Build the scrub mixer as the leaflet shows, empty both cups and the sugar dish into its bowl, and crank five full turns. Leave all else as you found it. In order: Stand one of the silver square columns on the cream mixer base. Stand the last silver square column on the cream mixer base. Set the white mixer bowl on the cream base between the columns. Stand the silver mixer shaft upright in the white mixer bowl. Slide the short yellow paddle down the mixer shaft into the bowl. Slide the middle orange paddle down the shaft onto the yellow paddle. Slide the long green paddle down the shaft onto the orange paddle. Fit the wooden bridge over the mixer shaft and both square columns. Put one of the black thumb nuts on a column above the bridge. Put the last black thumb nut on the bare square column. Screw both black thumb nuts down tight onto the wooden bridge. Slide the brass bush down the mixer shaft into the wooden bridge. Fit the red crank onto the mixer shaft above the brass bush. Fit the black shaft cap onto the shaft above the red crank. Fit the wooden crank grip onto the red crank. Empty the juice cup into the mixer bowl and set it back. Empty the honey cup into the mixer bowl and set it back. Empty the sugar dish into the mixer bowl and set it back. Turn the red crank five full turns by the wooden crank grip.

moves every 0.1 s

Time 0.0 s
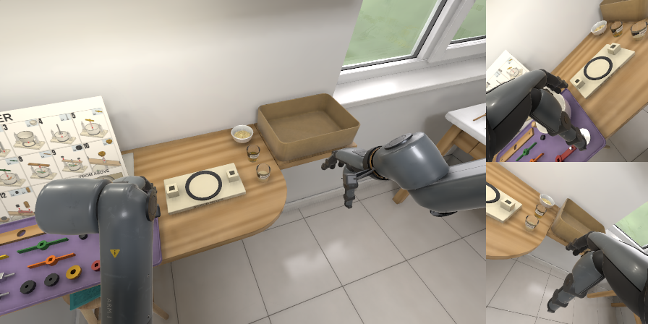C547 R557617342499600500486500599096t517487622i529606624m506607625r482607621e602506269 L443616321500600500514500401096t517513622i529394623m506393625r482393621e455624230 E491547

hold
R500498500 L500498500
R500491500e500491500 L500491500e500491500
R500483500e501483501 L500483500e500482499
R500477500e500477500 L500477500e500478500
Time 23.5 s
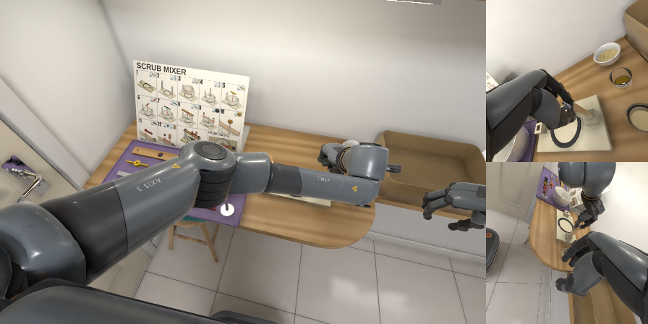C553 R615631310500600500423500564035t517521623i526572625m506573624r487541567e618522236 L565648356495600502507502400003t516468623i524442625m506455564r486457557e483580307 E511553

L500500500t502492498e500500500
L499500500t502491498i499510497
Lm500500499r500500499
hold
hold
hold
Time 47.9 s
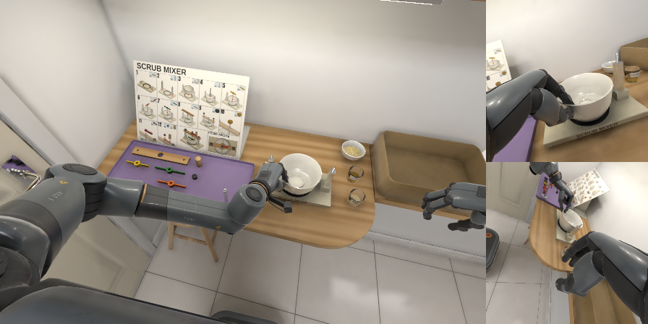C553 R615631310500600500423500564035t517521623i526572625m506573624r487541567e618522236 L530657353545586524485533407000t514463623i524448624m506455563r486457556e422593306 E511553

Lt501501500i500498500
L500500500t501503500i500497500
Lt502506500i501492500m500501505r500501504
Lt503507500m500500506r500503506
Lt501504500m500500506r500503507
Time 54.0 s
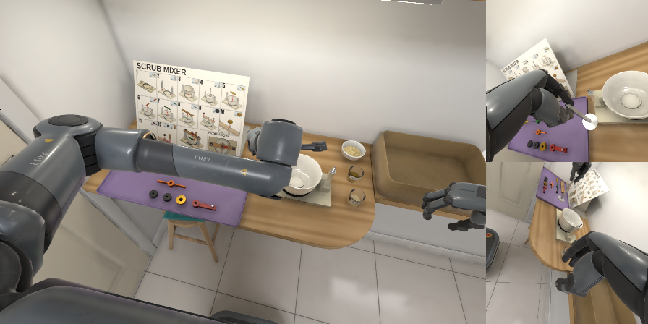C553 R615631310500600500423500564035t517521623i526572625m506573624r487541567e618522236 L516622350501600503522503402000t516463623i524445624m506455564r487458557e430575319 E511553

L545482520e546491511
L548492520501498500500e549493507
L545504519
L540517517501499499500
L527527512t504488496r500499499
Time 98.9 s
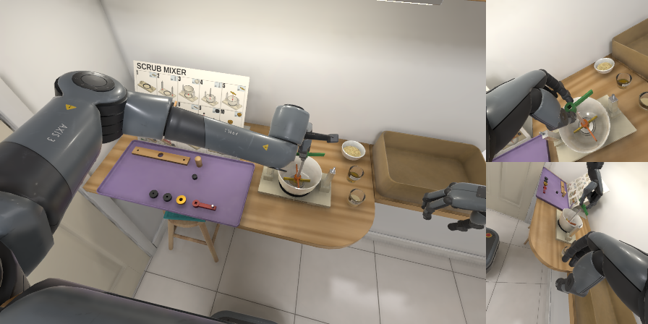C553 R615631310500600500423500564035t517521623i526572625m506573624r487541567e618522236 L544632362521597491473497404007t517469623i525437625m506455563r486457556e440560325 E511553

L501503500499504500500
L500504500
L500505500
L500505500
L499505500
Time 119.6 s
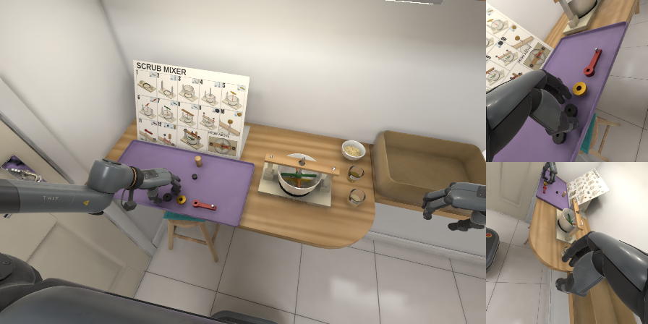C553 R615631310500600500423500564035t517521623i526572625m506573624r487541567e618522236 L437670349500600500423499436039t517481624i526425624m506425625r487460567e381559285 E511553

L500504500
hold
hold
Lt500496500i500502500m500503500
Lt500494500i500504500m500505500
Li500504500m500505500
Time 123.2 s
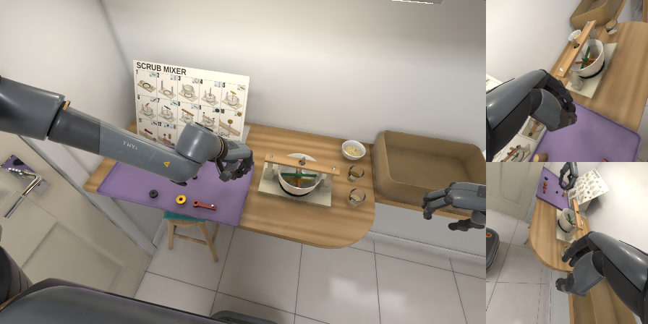C553 R615631309500600500423500564035t517521623i526572625m506573624r487541567e618522236 L499641352500600499425499434020t517471623i525435624m506435624r486457557e408544315 E511553

L549483503e535496519
L550483503501499499500e537496517
L550483504e539494515
L550483503501499500500e542493513
L550483503e543493510
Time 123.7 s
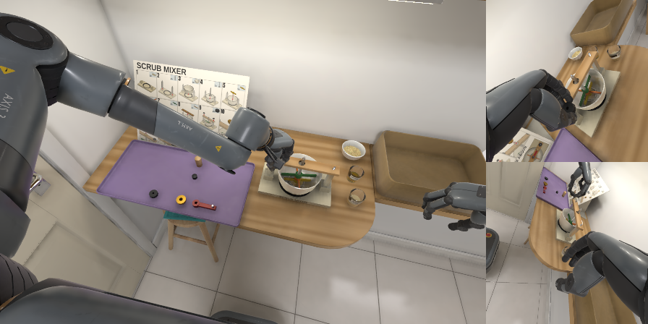C553 R615631310500600500423500564035t517521623i526572625m506573624r487541567e618522236 L527632353500600499427499432020t517471623i525435624m506435624r486457557e429541324 E511553

L550488503500499500500t500488497m500508497e542497507
Re500500500 L551493503500499499500e544503505
L552498503e547506502
L551504503501499500500
L550509503501499500500
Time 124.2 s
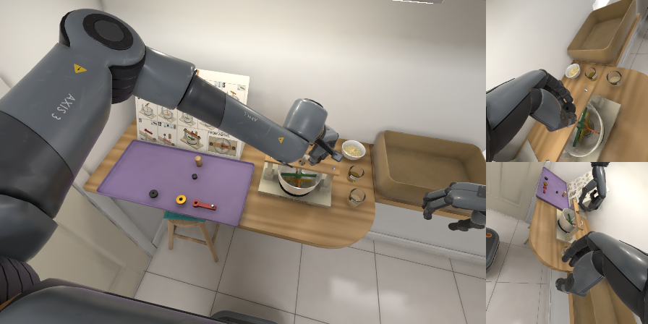C553 R615630309500600500423500564035t517521623i526572625m506573624r487541567e618522236 L555629354500600498428499431020t517471623i525435624m506435624r486457557e455542326 E511553

L546509503501499499500
L529512501
L511513501
L501509501t500490498i500504499m500507498e504504498
L498503501t500492498i500503499m500506498e500499499
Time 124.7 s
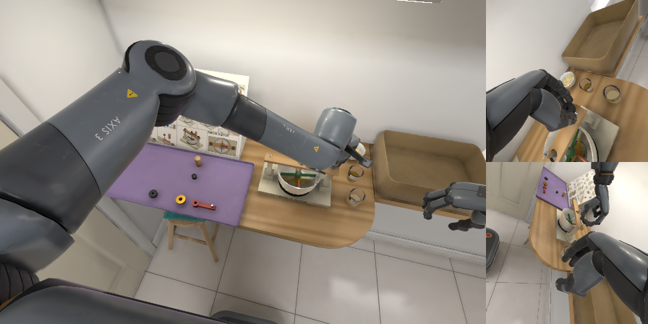C553 R615631310500600500423500564035t517521623i526572625m506573624r487541567e618522236 L568635355500600499429499430020t517472624i525435624m506435624r486457557e468549323 E511553

hold
hold
hold
L500501499501500500500
L500502499501499500500
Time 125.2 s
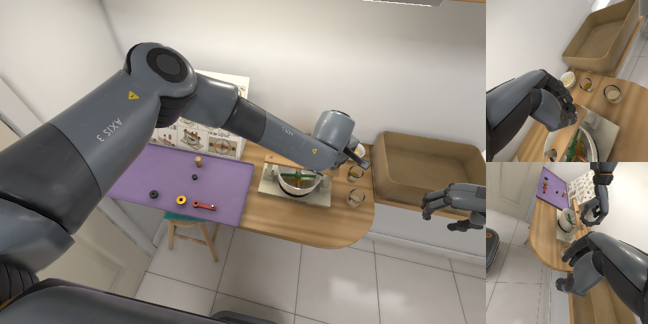C553 R615631310500600500423500564035t517521623i526572625m506573624r487541567e618523236 L568636355501600500428500430020t517472624i525435624m506435625r486457557e468550323 E511553

L499504499501499500500
L500504499
L500505499
L500505500
L500506500
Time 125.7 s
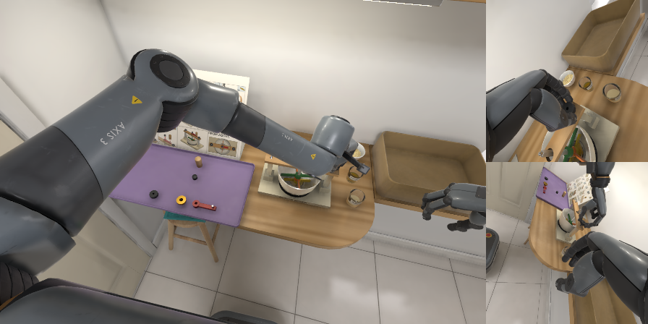C553 R615631310500600500423500564035t517521623i526572625m506573624r487541567e618523236 L568638354501600500429501429020t517472624i525435624m506435625r486457557e469552323 E511553

L500505500
L499504500
L499503500
L500500500t500490497m500507497
Li500504499
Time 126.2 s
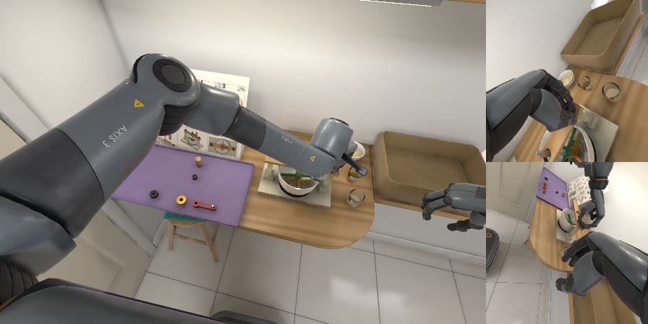C552 R615631310500600500423500564035t517521623i526572625m506573624r487541567e619523236 L568640355501600501429501429020t517472623i525435624m506435624r486457557e469553323 E511553

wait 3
L499500500
Lt501491498i500503499m500505498
Lt500497500i500501500m500502500
Lt500501500i500499500m500499500
Lt500501500i500499500m500499500
Lt500502500i500498500m500498500
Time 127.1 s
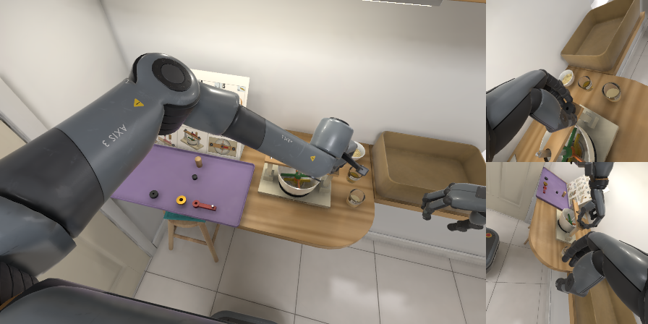C553 R615631310500600500423500564035t517521623i526572625m506573624r487541567e618523236 L568640355501600500429501429023t517474624i525435624m506434624r486457557e469553323 E511553

Lt500502500i500497500m500498500
Lt500503500i500496500m500497500
Lm500496500r500501502
Lr500501505
Lt500501500i500499500r500501505
L499498500t500501500i500499500m500499500r500501505
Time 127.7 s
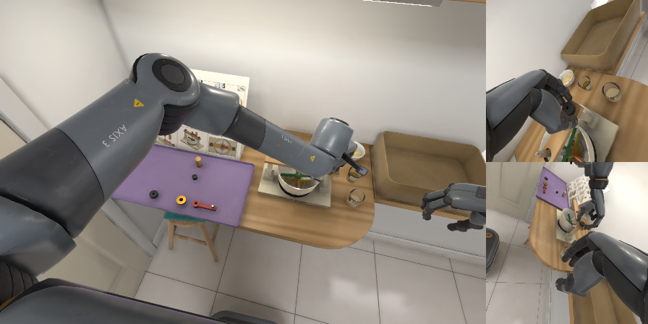C553 R615631310500600500423500564035t517521623i526572625m506573624r487541567e618523236 L568640354501600500429501429031t517477623i526430624m506429625r487458561e469553323 E511553

L497490500r500501505
L493481500t500503500i500497500m500498500r500501504
L478480499t500504500i500496500m500497500r500501503
L461483499500501501500m500497500e462480509
L451486499e454480507
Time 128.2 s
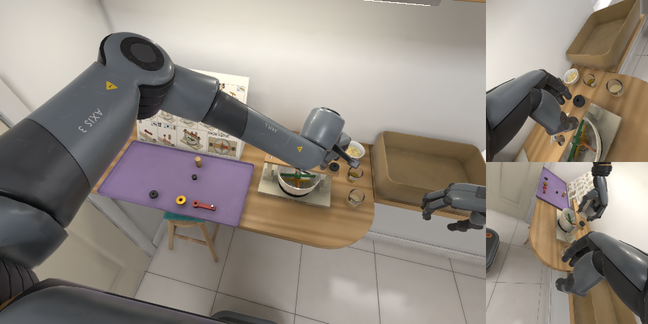C553 R615631310500600500423500564035t517521623i526572625m506573624r487541567e618523236 L559632354500600501429501430038t517480623i526426624m506426625r487460566e458546325 E511553

L449490498e454483503
L449496498499501500500e452488500
L449502498e453492496
Re500501498 L449507498
L450512497499501501500
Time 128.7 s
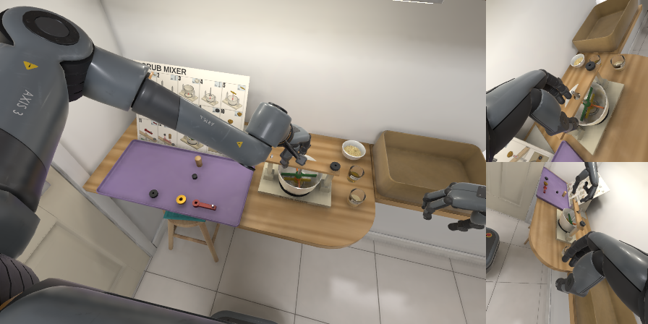C553 R615631309500600500423500564035t517521623i526572625m506573624r487541567e618522236 L531630354500600501428501431039t517481623i526425624m506425625r487460566e433540325 E511553

L451512498
L450515498499501500500
L450514499499501500500
L451514498
L452513498499501500500
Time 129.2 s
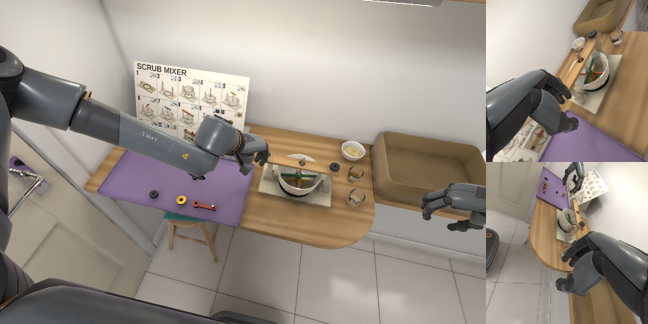C553 R615631310500600500423500564035t517521623i526572625m506573624r487541567e619523236 L504638353500600501427501432039t517481623i526425624m506425625r487460566e411543317 E511553

L451513498e468498479
L451513498500501500500
L451514498500501501500
L450514498
L451513499499501500500
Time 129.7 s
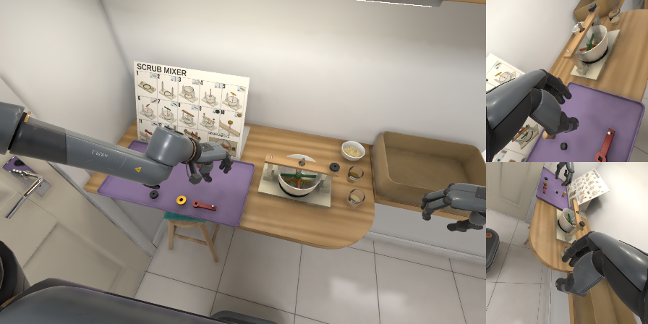C553 R615632310500600500423500564035t517521623i526572625m506573624r487541567e619523236 L477645353499600501425500433039t517481623i526425624m506425625r487460566e395544304 E511553

L451513499
L451514498500501500500
L451514498500501500500
L451513499
L451513499500501500500
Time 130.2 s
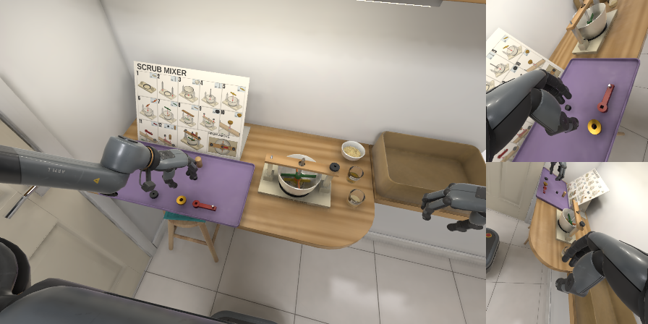C553 R615632310500600500423500564035t517521623i526572625m506573624r487541567e619523236 L450652353500600501424500435039t517481623i526425624m506425625r487460566e384545291 E511553

L451513499
L451514499
L454514498499501500500
L467513499
L483512500
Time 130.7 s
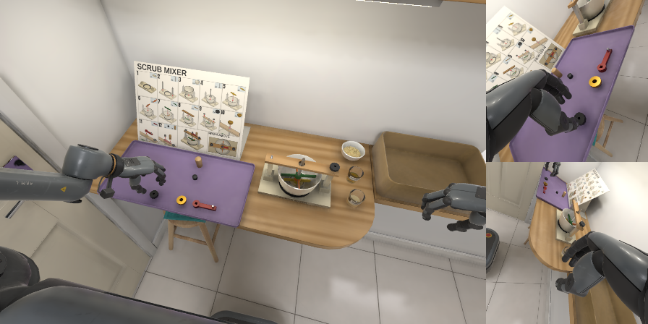C553 R615631310500600500423500564035t517521623i526572625m506573624r487541567e619523236 L426659352500600500423500436039t517481623i526425624m506425625r487460566e380548284 E511553

L495509500
hold
hold
hold
L500508499501500501500
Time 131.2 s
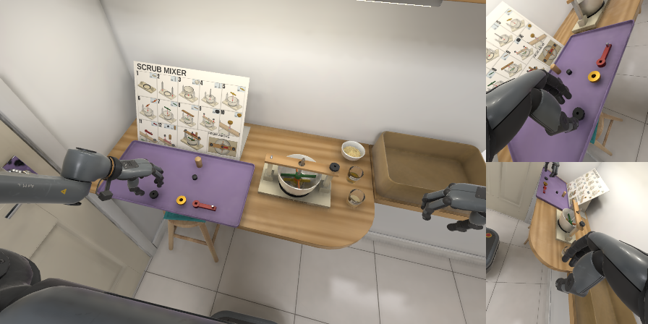C553 R615632310500600500423500564035t517521623i526572625m506573624r487541567e618523236 L425662352500600500423500436039t517481623i526425624m506425625r487460566e380550283 E511553

L500516499
L500519499501500500500
L500517500
L501514499
L500509500
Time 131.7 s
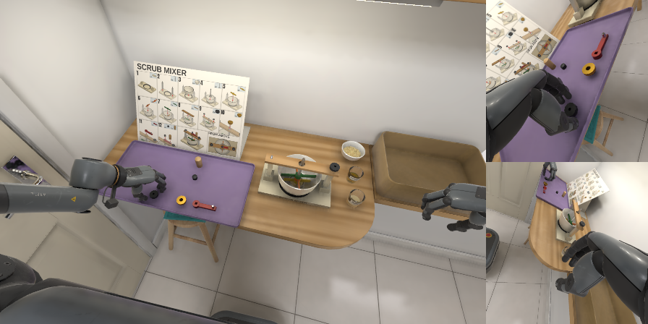C553 R615632310500600500423500564035t517521623i526572625m506573624r487541567e619523236 L425670352499600502423501436039t517481623i526425624m506425625r487460566e380558283 E511553

L501504500
L500501500
hold
Lt500497500i500502500m500503500
Lt500494500i500504500m500505500
Lm500505500
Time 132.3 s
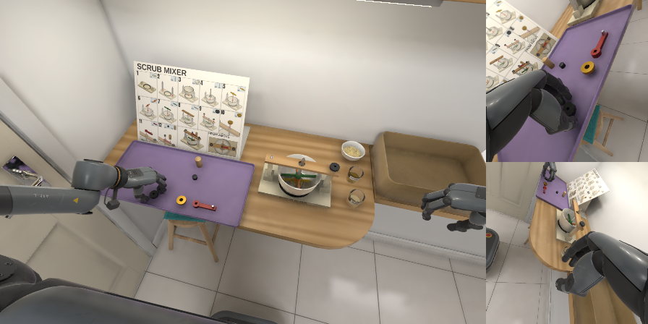C553 R615632310500600500423500564035t517521623i526572625m506573624r487541567e618523236 L425672352499600502423501436035t517479623i526427624m506428625r487460566e380559283 E511553

Lt500496500i500504500m500505500
Lt500496500i500503500m500505500
Li500503500m500505500
Lt500496500i500503500m500505500
Lt500501500i500503501m500501500
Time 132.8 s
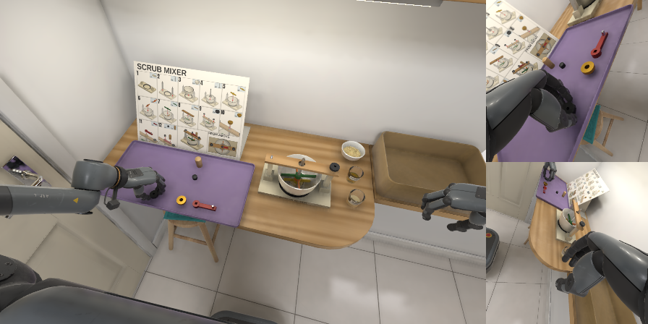C553 R615632310500600500423500564035t517521623i526572625m506573624r487541567e618523236 L425672352499600502423501436023t517474624i525433624m506435625r487460566e380559283 E511553

Li500503501
Li500504500m500499499
Li499507500
Lt500498500i500502500m500501500
Lt501493499i500502499m500503500r500500499
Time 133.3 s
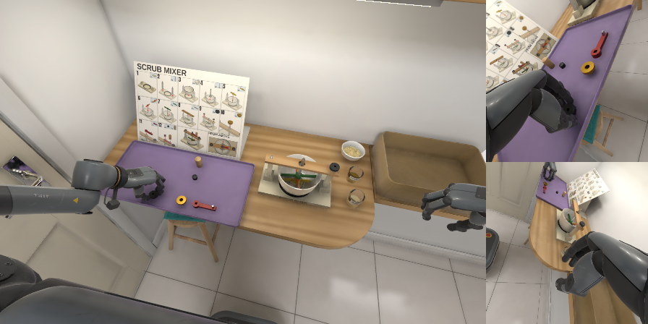C553 R615632310500600500423500564035t517521623i526572625m506573624r487541567e618523236 L425671352499600502423501436024t516476624i525437625m506435624r487460566e380559283 E511553

Lt501490498i500502498m500504499r500500497
Li500504499
Lt501491498i500506499m500505499r500500497
Lt501491498r500500497
Lm500505498r500500497
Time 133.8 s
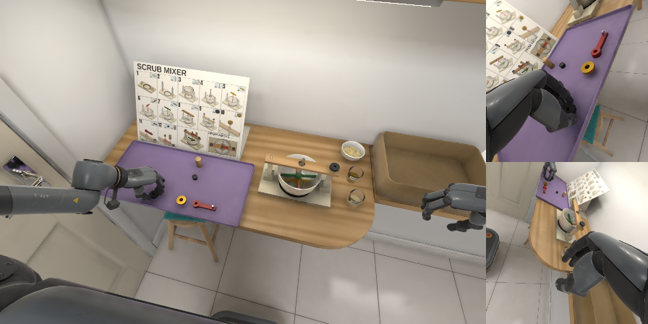C553 R615632310500600500423500564035t517521623i526572625m506573624r487541567e618523236 L425671352499600502423501436021t517473623i525436625m506436625r487460562e380559283 E511553

Lr500500497
R499498500 L501498500
R497491503500499500500 L503490500500499500500m500504499r500499497
R492485508500498500500e494489505 L509480501500496500500
R480489519500495500500 L524477504500490501500
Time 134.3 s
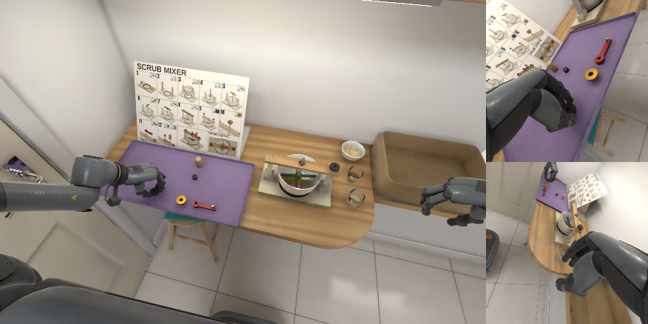C552 R613627312500600500422500562035t517521623i526572625m506573624r487541567e617520237 L428665353499600502426501432021t517473623i525436625m506436625r487459558e380555283 E511553

R469496529500493500500 L540478507500485500500t500491498r500499499
R464502535500492500500 L547480509500483500500t500489498i500506498m500505498
R463503536500491500500 L549482509500482500500t500488497i499507498r500499499
R465502532500492500500 L549481510501482500500t501487497m500506498r500499499
R479500519500495500500 L545482508501483500500
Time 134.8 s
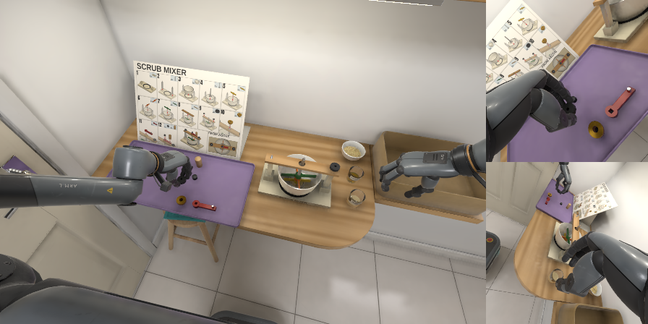C553 R594628329500600500413500550035t517521623i526572625m506573624r487541567e610519255 L453655356499600501452500412020t516473623i525437625m506436625r486458556e382559285 E511553

R493499505 L528488504500489500500
L510495500
Lt501489497m500505498
Lt501491498i500505498m500504498
hold
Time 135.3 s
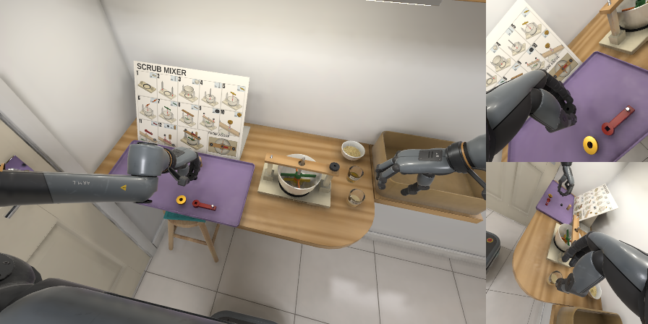C553 R593628330500600500413500549035t517521623i526572625m506573624r487541567e609520258 L458653357499600501458500409020t516473623i525437625m506436624r486457556e384562289 E511553

hold
hold
L500501500
hold
L499500500
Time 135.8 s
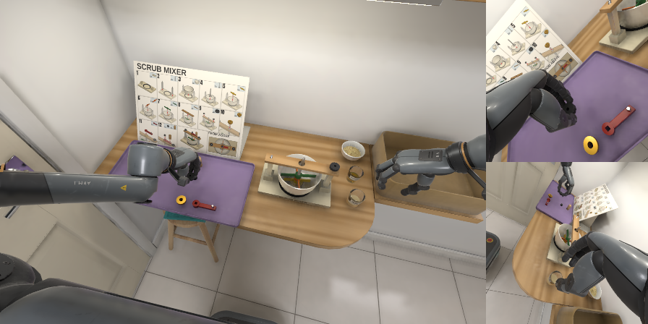C553 R593628330500600500413500549035t517521623i526572625m506573624r487541567e609520257 L458653357499600501458500409020t516473623i525437624m506436624r486457556e384562288 E511553

hold
hold
R501500500501500500500
R504498501502501499500
R511495502505502498500e503496493
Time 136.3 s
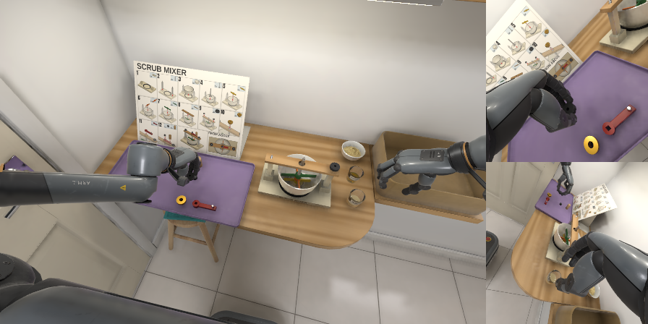C553 R595627330501600502414500550035t517521623i526572625m506573624r487541567e609520256 L458653357499600501458500409020t516473623i525437624m506436624r486457556e384562288 E511553

R519491503508503496500
R525488504510505494500
R531486504512506493500e511497473
R536484503514507492500e512498468
R538484500515508490500e514502462
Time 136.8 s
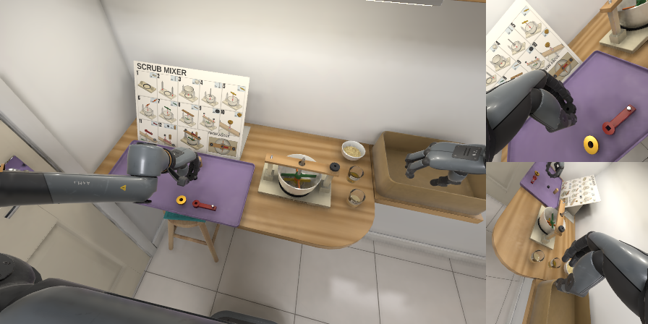C553 R612620333515596523420498559035t517521623i526572625m506573624r487541567e614518244 L458653357499600501458500409020t516473623i525437624m506436624r486457556e384562288 E511553

R537484498516509489500e515507458
R535486495515509489500e514512457
R531489492513510490500e513519455
R524493491512510491500e512527456
R516498492510509491500
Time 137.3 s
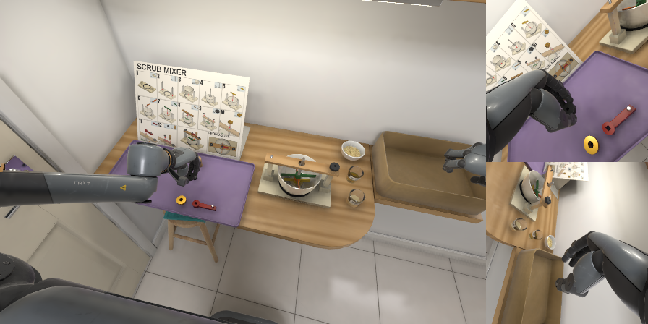C553 R629613330538583541431496572035t517521623i526572625m506573624r487541567e621526221 L458653357499600501458500409020t516473623i525437624m506436624r486457556e384562288 E511553

R507502493508508492500
R495504495506506494500
R486506498504504496500e501548478
R479506501502502497500e499549483 Le500501500
R472505504501500498500e497549490
